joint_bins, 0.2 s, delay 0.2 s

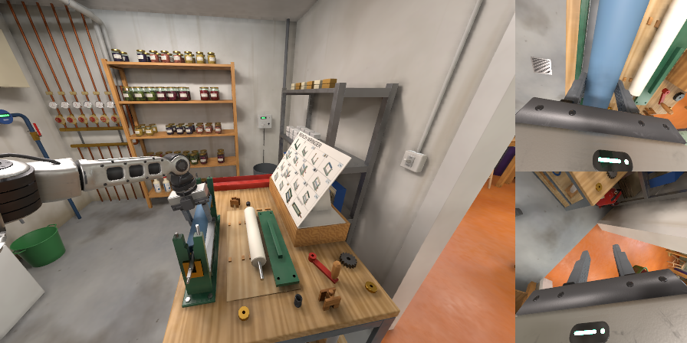R joints 146 94 -111 137 93 -95 131, 338 -339 329, 49 0 -87, 87 3 48, 42. L joints 99 57 -110 80 106 -71 45, 514 342 149, 8 -18 -98, 43 -88 20, 50. Torso joints 473. Base. Head 17 25. Camera 129 27 539, 87 26 -42, 28 -96 0

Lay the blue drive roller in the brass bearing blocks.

128 128 128 128 128 128 128 97 127 127 123 129 128 134 128 92 129 128 128 128 128 128
